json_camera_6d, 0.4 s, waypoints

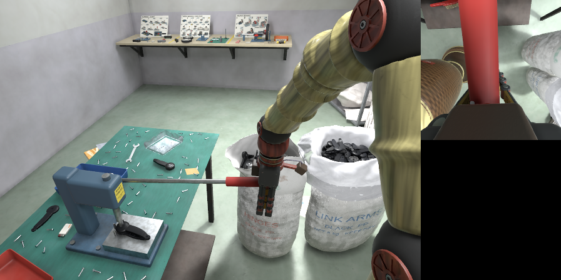R 163 201 800, 2 84 55, 23 -54 81, 17. Base. Camera 1532, -4 -85 -53
{"arm": {"position": [0.163, 0.201, 0.800], "rotation": [-0.972, -0.110, 0.205, 0.232, -0.538, 0.811], "gripper": 0.017}, "base": [0.000, 0.000, 0.000]}

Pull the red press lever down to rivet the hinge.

{"arm": {"position": [0.163, 0.203, 0.804], "rotation": [-0.972, -0.109, 0.207, 0.233, -0.543, 0.807], "gripper": 0.017}, "base": [0.000, 0.000, 0.000]}
